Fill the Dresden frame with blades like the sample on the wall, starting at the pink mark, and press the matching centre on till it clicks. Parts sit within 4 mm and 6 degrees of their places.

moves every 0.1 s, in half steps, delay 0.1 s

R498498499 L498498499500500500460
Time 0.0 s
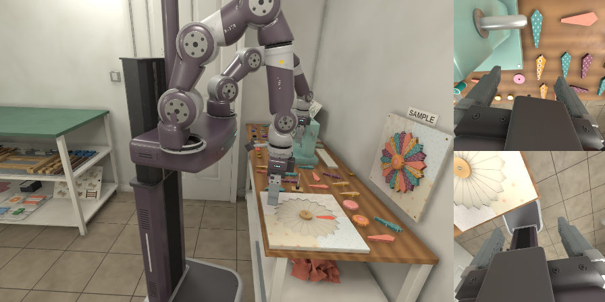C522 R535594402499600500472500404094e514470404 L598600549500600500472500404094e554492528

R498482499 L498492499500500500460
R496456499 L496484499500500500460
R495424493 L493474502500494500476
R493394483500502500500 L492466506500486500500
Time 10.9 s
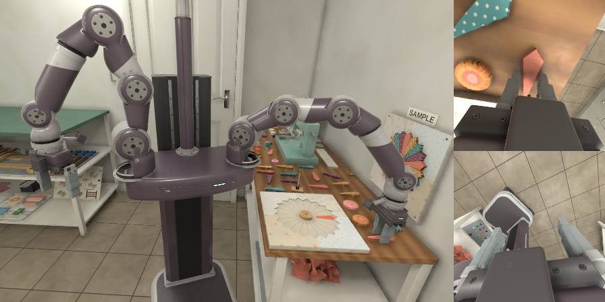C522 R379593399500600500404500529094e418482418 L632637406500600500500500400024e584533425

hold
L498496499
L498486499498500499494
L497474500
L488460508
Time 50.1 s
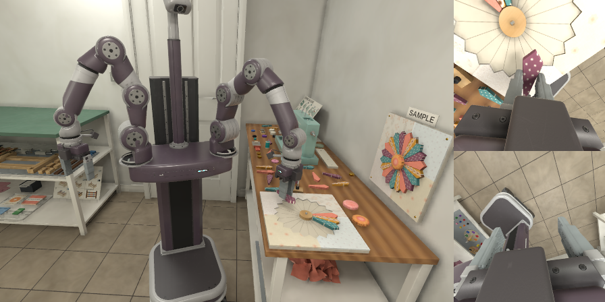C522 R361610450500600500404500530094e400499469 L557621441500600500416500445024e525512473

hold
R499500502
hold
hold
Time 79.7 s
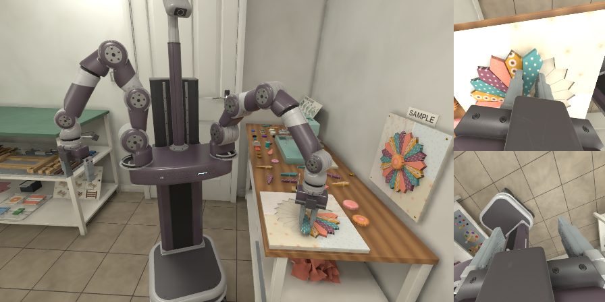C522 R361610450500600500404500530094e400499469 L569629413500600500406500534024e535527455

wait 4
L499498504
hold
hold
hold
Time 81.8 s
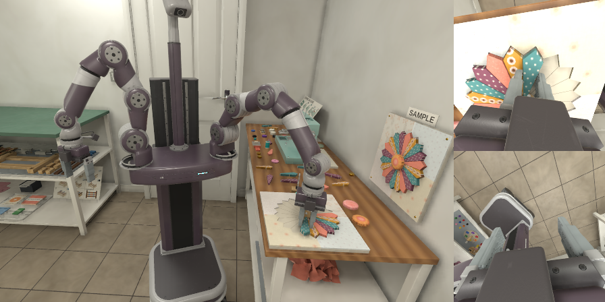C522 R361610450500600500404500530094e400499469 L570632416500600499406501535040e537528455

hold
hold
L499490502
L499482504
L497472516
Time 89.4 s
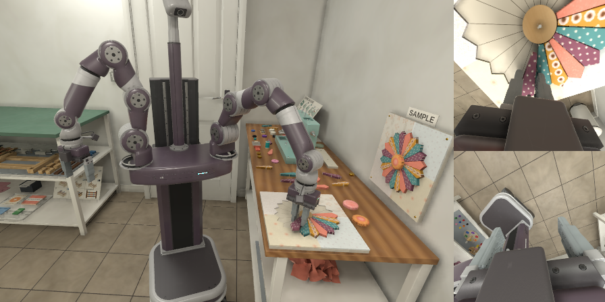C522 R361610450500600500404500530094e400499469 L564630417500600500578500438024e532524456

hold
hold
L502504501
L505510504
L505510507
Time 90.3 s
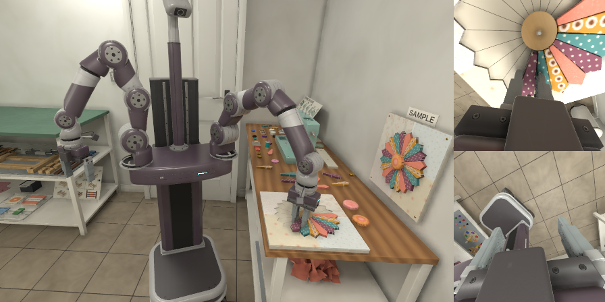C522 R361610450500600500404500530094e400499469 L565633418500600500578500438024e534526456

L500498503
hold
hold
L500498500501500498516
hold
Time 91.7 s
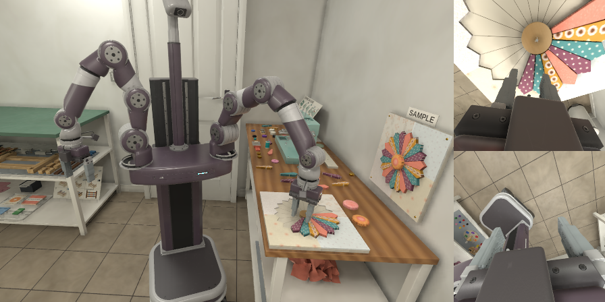C522 R361610450500600500404500530094e400499469 L568626422500600500580500440040e534522461

L561488579500484500500
L566496591501482498500
L567500597501482498500
L564498600500482500500
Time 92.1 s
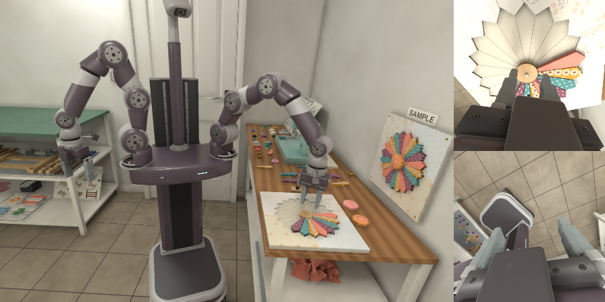C522 R361610450500600500404500530094e400499469 L582624440500600500587499451040e541520472

L560498602500482500500
L559500603503480500500
L555500605503480500500
L552498608501482498500
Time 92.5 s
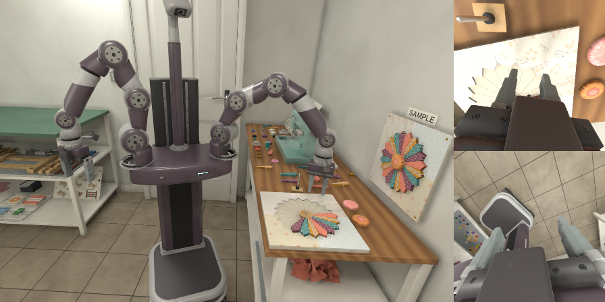C522 R361610450500600500404500530094e400499469 L596624462500600499593500464040e548521483

L548498610501482498500
L545500610501482498500
L541500612501482498500
L537500611503480500500
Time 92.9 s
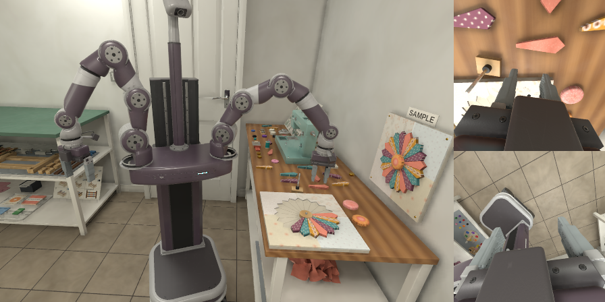C522 R361610450500600500404500530094e400499469 L607624486500600499597500477040e553524495

L532504610503482500500
L529510604501484498500
L523514586501486498500
L513518564503488500500
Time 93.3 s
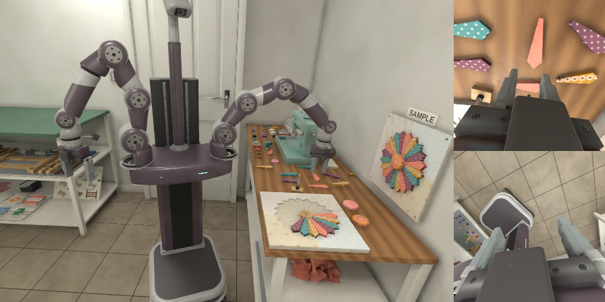C522 R361610450500600500404500530094e400499469 L614626509500600499600500490040e558529506

L506516536
L503512515501498498500
hold
hold
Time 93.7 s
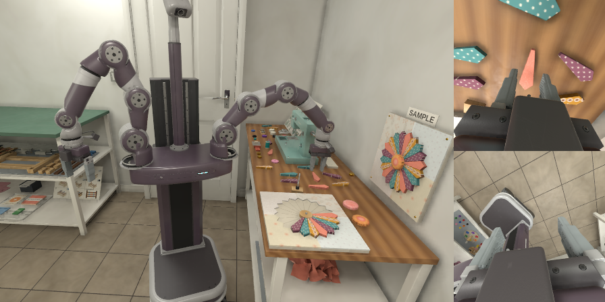C522 R361610450500600500404500530094e400499469 L616629517500600500600500494040e559531509

L498500499
hold
L498498499
hold
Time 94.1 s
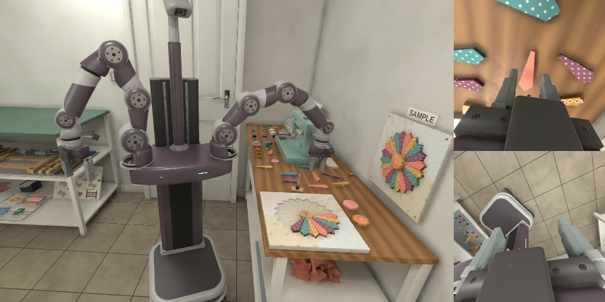C522 R361610450500600500404500530094e400499469 L616629517500600500600500494040e559531509

L500496497
L498496496
hold
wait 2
L498522496
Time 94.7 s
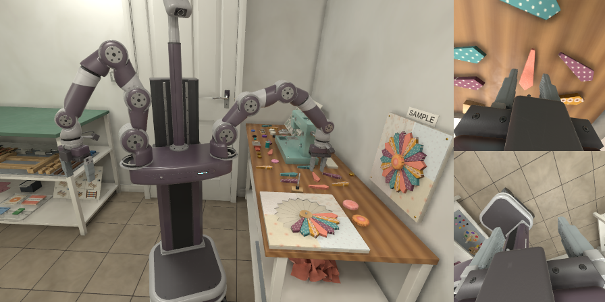C522 R361610450500600500404500530094e400499469 L616629516500600500600500494040e559531509

L497542495
L498536496
L500520497
L498508499
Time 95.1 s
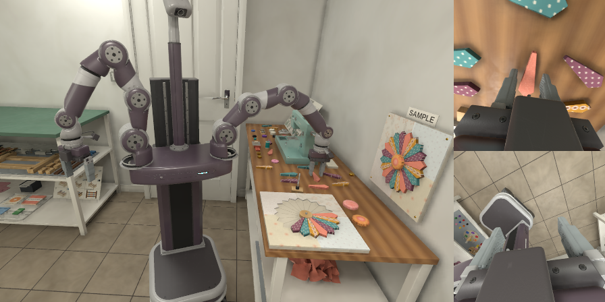C522 R361610450500600500404500530094e400499469 L616636515500600500600500494040e562535509

L497502500
hold
hold
L498498499500500500479
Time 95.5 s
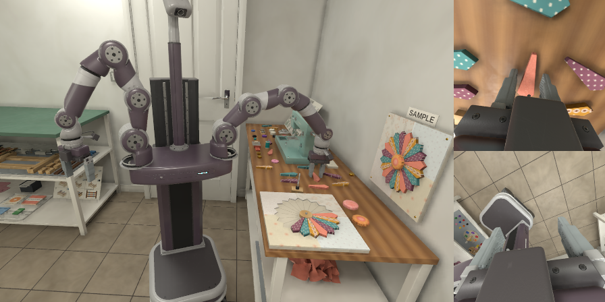C522 R361610450500600500404500530094e400499469 L615637516500600500600500494040e562535509

hold
hold
hold
L498496499
L498484499500500500493
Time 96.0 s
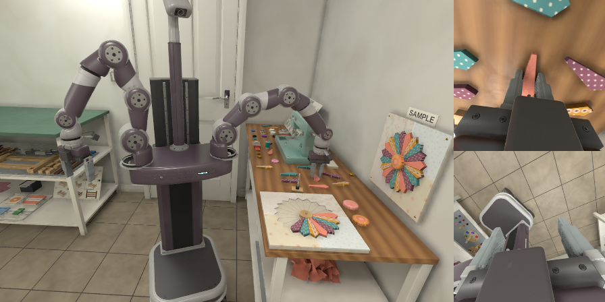C522 R361610450500600500404500530094e400499469 L615637515500600500600500494024e562535509

L497472497500500500504
L495458488500502500500
L492448472500506500500
L483454449500514500500
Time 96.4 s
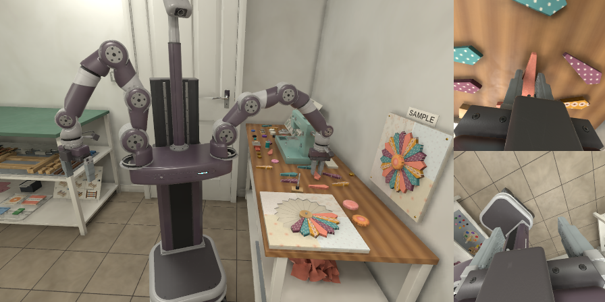C522 R361610450500600500404500530094e400499469 L615630514501600500600499493024e559530507

L476466424500520500500
L466482405500524503500
L461494392500526503500
L456498391499528502500
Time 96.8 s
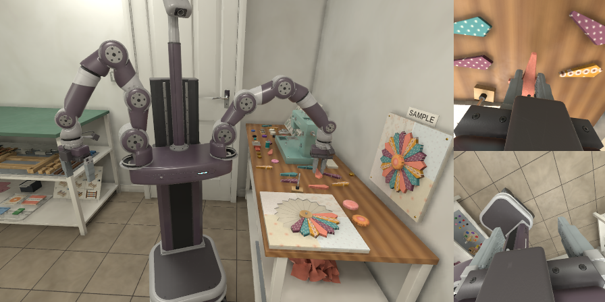C522 R361610450500600500404500530094e400499469 L609624496500600501597500477024e553524496

L452498390497528500500
L448500392497528500500
L445500395499528502500
L441500397499528502500
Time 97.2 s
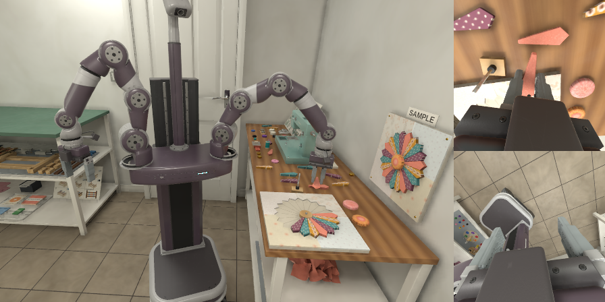C522 R361610450500600500404500530094e400499469 L598624472501600500590500457024e547521485

L439500400499528502500
L437500401499530502500
L433500403499530502500
L431500406497528500500
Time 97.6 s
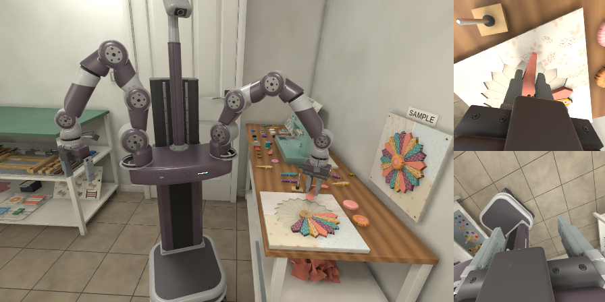C522 R361610450500600500404500530094e400499469 L583624447500600501577500436024e540519474

L426500408497528500500
L425504412499528502500
L427510419499526502500
L440516435499522502500
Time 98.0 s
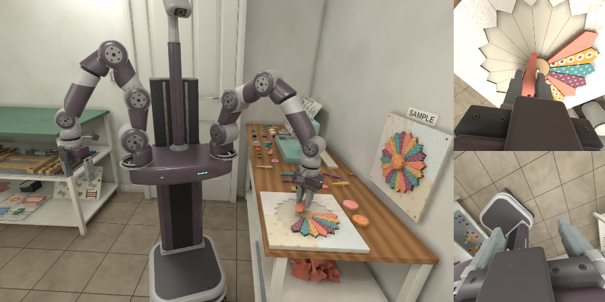C522 R361610450500600500404500530094e400499469 L567625428501600500563500422024e532519464

L454520452499516502500
L473516474499510502500
L488512490
L497506497
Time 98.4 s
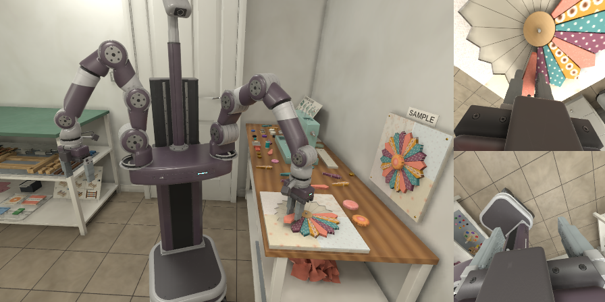C522 R361610450500600500404500530094e400499469 L560629421500600500556500417024e530521459

hold
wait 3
L500500503
hold
hold
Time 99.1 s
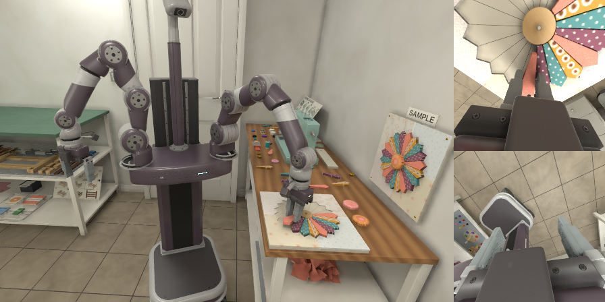C522 R361610450500600500404500530094e400499469 L560629421500600500556500417024e530522459

hold
L500506503498500499500
L502514504
L505512504
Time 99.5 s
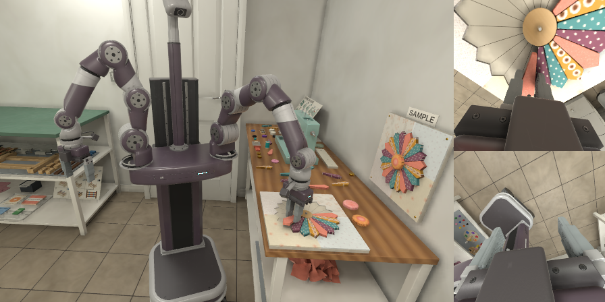C522 R361610450500600500404500530094e400499469 L560631422500600499556499417024e531522459

L506508505
L508506507
L508502507
hold
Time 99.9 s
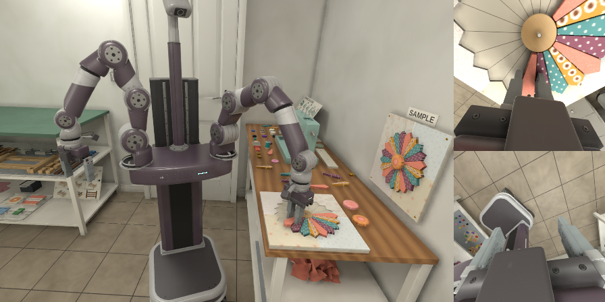C522 R361610450500600500404500530094e400499469 L562632423500600499556499417024e532523459

hold
L500500503501500498516
hold
hold
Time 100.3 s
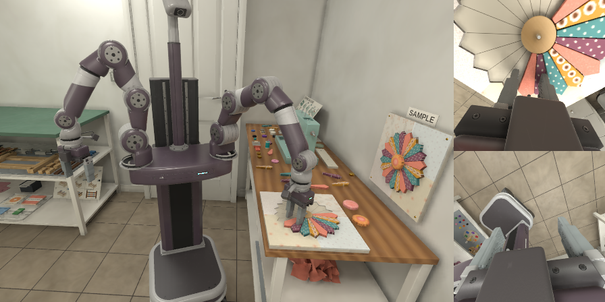C522 R361610450500600500404500530094e400499469 L562633423501600500556499417040e532523459

hold
L500496500
L500490500
L500482503
L498472514500502500500
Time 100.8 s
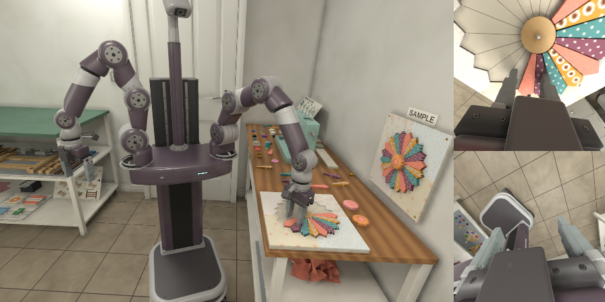C522 R361610450500600500404500530094e400499469 L562631423501600500556499417040e532522460

L495466530500506500500
L494470559500510500500
L492478586500512500500
L491488606502516501500
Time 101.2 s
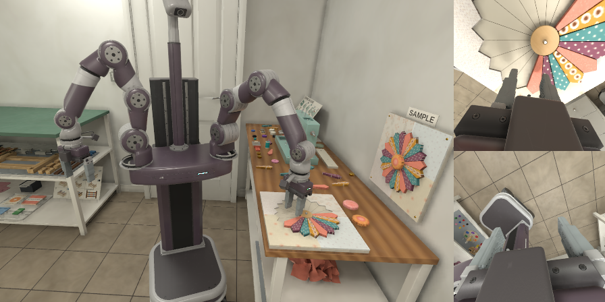C522 R361610450500600500404500530094e400499469 L561625432501600499551499414040e528515469

L491494621502520501500
L491498624502520501500
L488500624503518500500
L488500624503518500500
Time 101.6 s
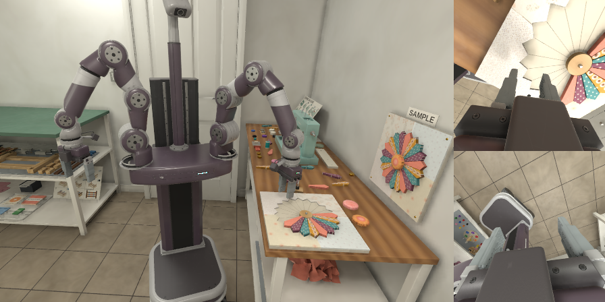C522 R361610450500600500404500530094e400499469 L559624462501600499537499407040e525510483

L489500626503520500500
L491498624503520500500
L489498626503520500500
L491500624503520500500
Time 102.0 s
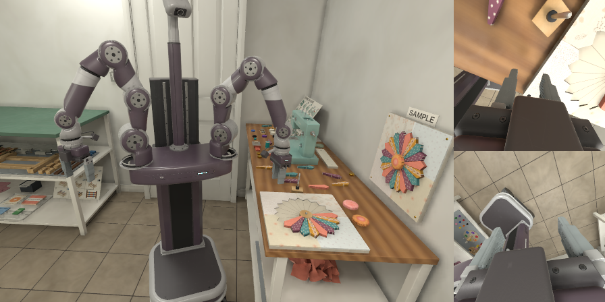C522 R361610450500600500404500530094e400499469 L558624486501600498524498403040e522507496

L491500624504520501500
L489500626504520501500
L489500623504518501500
L491504621504518501500
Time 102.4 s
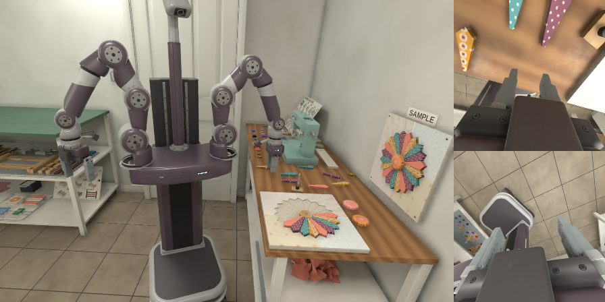C522 R361610450500600500404500530094e400499469 L556624513501600498509498400040e521507507

L492510617504518501500
L494516595503514500500
L495518570503510500500
L496516541504506501500
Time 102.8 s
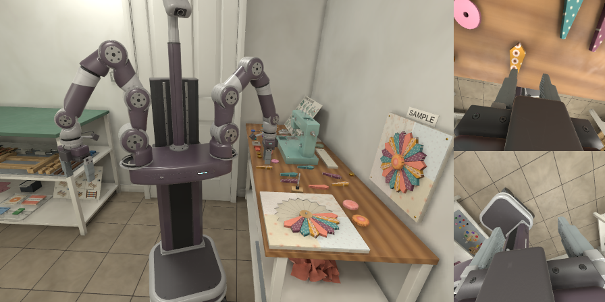C522 R361610450500600500404500530094e400499469 L554627536501600498498498400040e524510518

L498514517
L500508506503502500500
hold
L500498500
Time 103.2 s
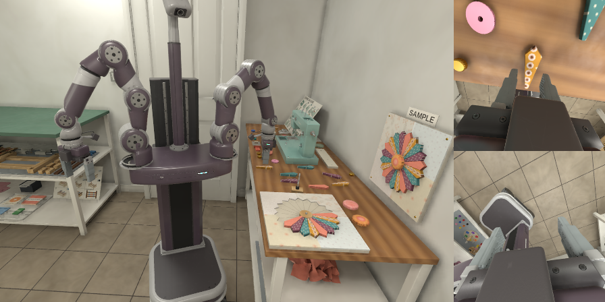C522 R361610450500600500404500530094e400499469 L554629540500600500495500400040e525512520

hold
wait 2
L500500497
L501500496
hold
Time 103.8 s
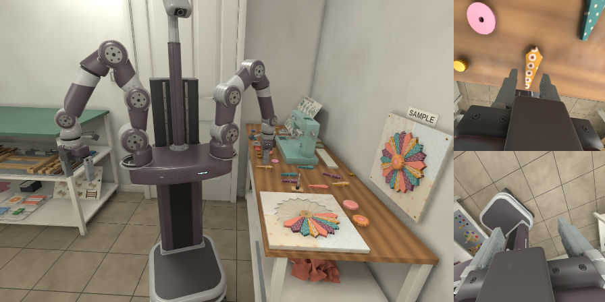C522 R361610450500600500404500530094e400499469 L554629540500600500495500400040e526512520

hold
hold
L497520497
L494540498500498500500
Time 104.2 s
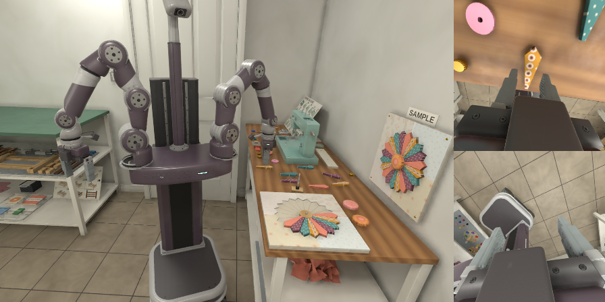C522 R361610450500600500404500530094e400499469 L554631540500600500495500400040e527513521

L496536499
L498522499
hold
hold
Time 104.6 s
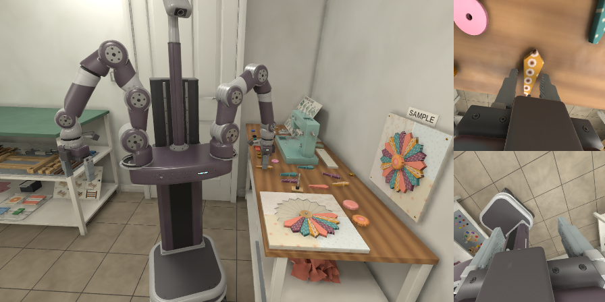C522 R361610450500600500404500530094e400499469 L553637540500600500496500400040e530516523

hold
L500500497500500500479
hold
hold
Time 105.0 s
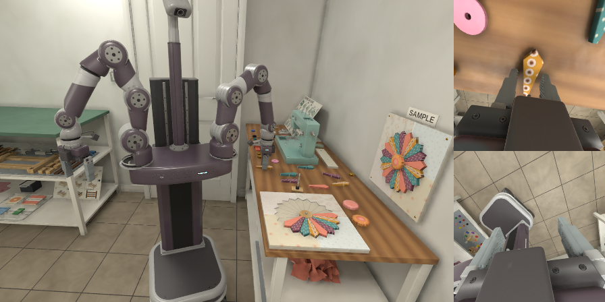C522 R361610450500600500404500530094e400499469 L553637540500600500496500400025e530516523

L500498500
L500492500
L500480500500500500493
L499466492500506500504
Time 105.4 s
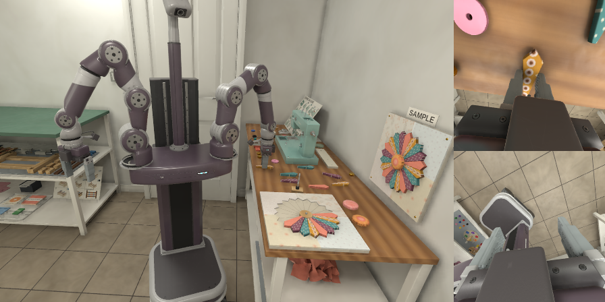C522 R361610450500600500404500530094e400499469 L553634540500600500495500400024e529515522

L500454479500514500500
L502452457500530500500
L502462430499548502500
L503476408499566502500
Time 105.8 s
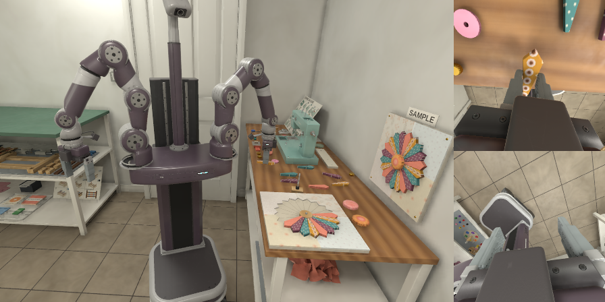C522 R361610450500600500404500530094e400499469 L554625531500600501474501404024e522508513

L503490389499580502500
L504498379497586500500
L504500379497586500500
L504500379497586500500
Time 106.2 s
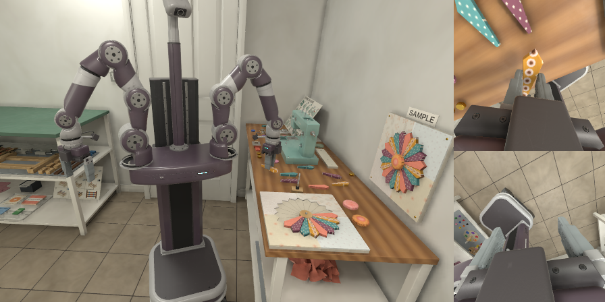C522 R361610450500600500404500530094e400499469 L555624506500600502422501437024e520506502

L505502378496588502500
L505502380496588502500
L504500379496588502500
L505500378496586502500
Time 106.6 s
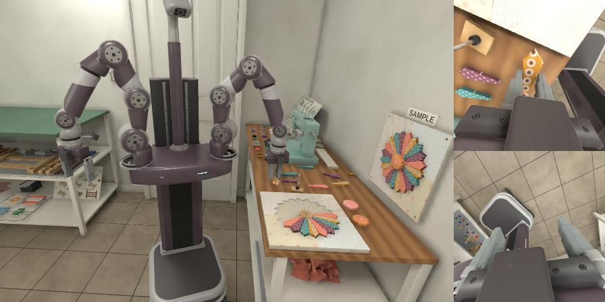C522 R361610450500600500404500530094e400499469 L555624479500600502400500499024e522507491

L507500379497586500500
L505500378497588500500
L505500378496588502500
L507504379496586502500
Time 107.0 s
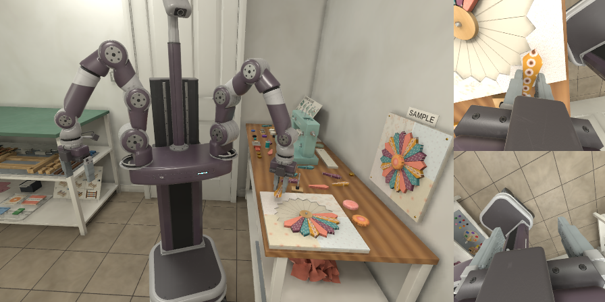C522 R361610450500600500404500530094e400499469 L556624449500600501426499567024e525511478

L505508383497584500500
L504512398497574500500
L503518420497558500500
L502520446497538500500
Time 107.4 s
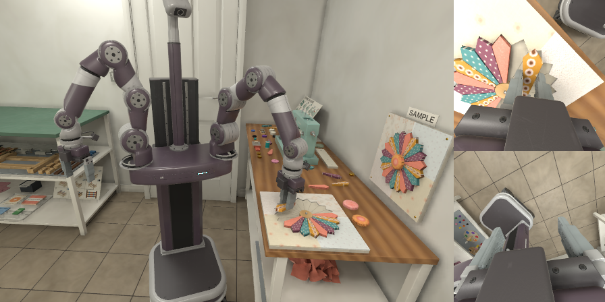C522 R361610450500600500404500530094e400499469 L557627430500600501464499593024e528517465

L502516473497520500500
L502508491
hold
L500500500
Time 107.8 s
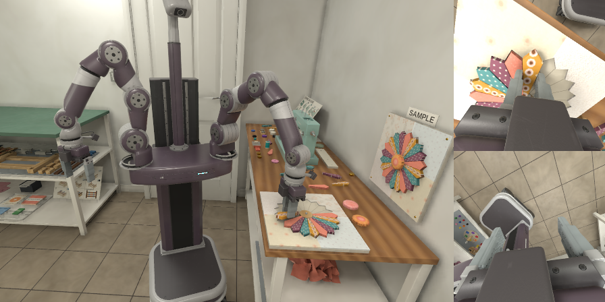C522 R361610450500600500404500530094e400499469 L557629427500600500473500596024e529519462

hold
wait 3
L499498504
hold
hold
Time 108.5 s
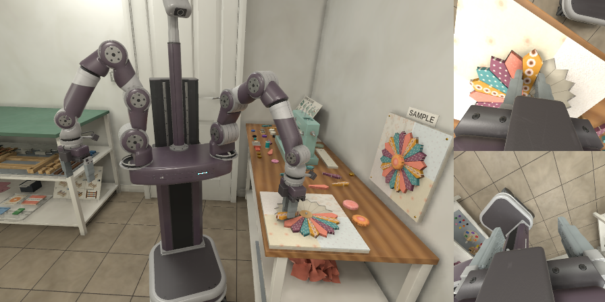C522 R361610450500600500404500530094e400499469 L557629427500600500472500596024e529519462

hold
L500506500
L503512500
L507514501
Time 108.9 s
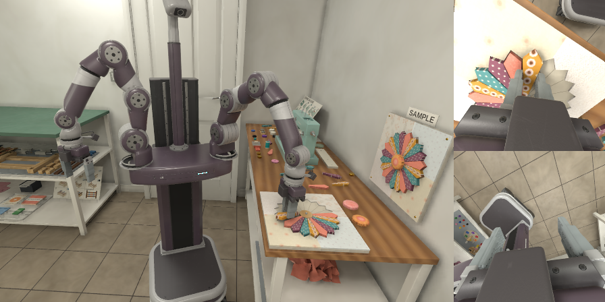C522 R361610450500600500404500530094e400499469 L558631427500600500473500596024e529520461

L510510503
L509506505
L507502504
hold
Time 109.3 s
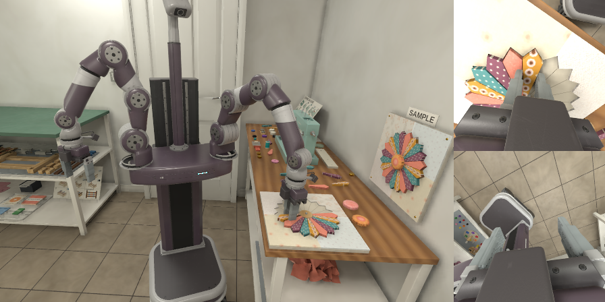C522 R361610450500600500404500530094e400499469 L560633427500600500472500596024e531521461

hold
hold
L500498500499502502516
hold
hold
